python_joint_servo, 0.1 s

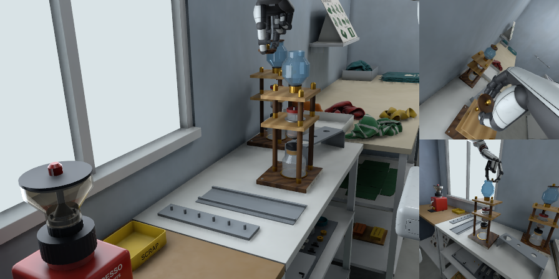R joints 1 18 66 -72 110 46, 646 -144 468, 1 0 -100, 10 -100 0, 52, tips 22 28 176, 34 101 178, 9 101 178, -14 61 79, -31 60 72. Torso joints 531. Base. Camera 121 1099 593, 50 -81 -31, -86 -51 -5
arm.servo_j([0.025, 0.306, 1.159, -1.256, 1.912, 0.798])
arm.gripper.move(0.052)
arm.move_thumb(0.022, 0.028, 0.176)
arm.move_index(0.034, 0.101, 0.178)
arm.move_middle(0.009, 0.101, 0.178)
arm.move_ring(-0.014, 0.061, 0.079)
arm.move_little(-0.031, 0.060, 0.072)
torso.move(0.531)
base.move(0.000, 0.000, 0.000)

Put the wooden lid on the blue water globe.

arm.servo_j([0.058, 0.205, 1.216, -1.272, 1.946, 0.726])
arm.gripper.move(0.037)
arm.move_thumb(0.023, 0.043, 0.173)
arm.move_index(0.033, 0.092, 0.176)
arm.move_middle(0.009, 0.094, 0.176)
